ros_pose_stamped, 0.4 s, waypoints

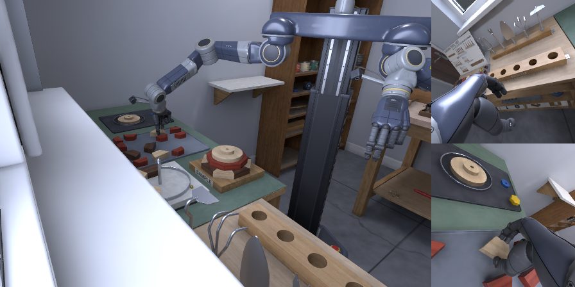R 241 -670 29, 0 1 -100, -87 -50 0, 34, tips 15 24 124, 24 72 125, 6 72 125, -9 40 63, -21 39 57. L 409 187 233, 0 0 -100, -100 0 0, 52, tips 15 -14 124, 24 -80 125, 7 -80 125, -10 -40 66, -22 -39 60. Base. Camera 1171 147 533, -80 -44 -42, -50 87 4
right_pose: {position: {x: 0.2415, y: -0.6698, z: 0.0289}, orientation: {x: -0.865, y: 0.502, z: 0.002, w: 0.002}}
right_gripper: {position: 0.0335}
right_thumb: {thumb_x: 0.0152, thumb_y: 0.0239, thumb_z: 0.1240}
right_index: {index_x: 0.0237, index_y: 0.0724, index_z: 0.1251}
right_middle: {middle_x: 0.0060, middle_y: 0.0724, middle_z: 0.1248}
right_ring: {ring_x: -0.0095, ring_y: 0.0403, ring_z: 0.0627}
right_little: {little_x: -0.0205, little_y: 0.0390, little_z: 0.0567}
left_pose: {position: {x: 0.4093, y: 0.1874, z: 0.2334}, orientation: {x: 0.708, y: -0.706, z: 0.000, w: 0.001}}
left_gripper: {position: 0.0515}
left_thumb: {thumb_x: 0.0152, thumb_y: -0.0136, thumb_z: 0.1242}
left_index: {index_x: 0.0237, index_y: -0.0798, index_z: 0.1252}
left_middle: {middle_x: 0.0065, middle_y: -0.0804, middle_z: 0.1251}
left_ring: {ring_x: -0.0101, ring_y: -0.0401, ring_z: 0.0664}
left_little: {little_x: -0.0216, little_y: -0.0391, little_z: 0.0597}
base: {forward: 0.0000, left: 0.0000, turn_left: 0.000}

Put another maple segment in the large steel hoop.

right_pose: {position: {x: 0.2411, y: -0.6694, z: 0.0355}, orientation: {x: -0.865, y: 0.502, z: 0.001, w: 0.002}}
right_gripper: {position: 0.0184}
right_thumb: {thumb_x: 0.0200, thumb_y: 0.0640, thumb_z: 0.1066}
right_index: {index_x: 0.0215, index_y: 0.0484, index_z: 0.1181}
right_middle: {middle_x: 0.0050, middle_y: 0.0504, middle_z: 0.1168}
right_ring: {ring_x: -0.0099, ring_y: 0.0403, ring_z: 0.0587}
right_little: {little_x: -0.0205, little_y: 0.0397, little_z: 0.0530}
left_pose: {position: {x: 0.4094, y: 0.1873, z: 0.2334}, orientation: {x: 0.708, y: -0.706, z: 0.001, w: 0.002}}
left_gripper: {position: 0.0514}
left_thumb: {thumb_x: 0.0152, thumb_y: -0.0141, thumb_z: 0.1243}
left_index: {index_x: 0.0237, index_y: -0.0800, index_z: 0.1252}
left_middle: {middle_x: 0.0065, middle_y: -0.0799, middle_z: 0.1250}
left_ring: {ring_x: -0.0101, ring_y: -0.0409, ring_z: 0.0659}
left_little: {little_x: -0.0211, little_y: -0.0391, little_z: 0.0604}
base: {forward: 0.0000, left: -0.0001, turn_left: 0.000}
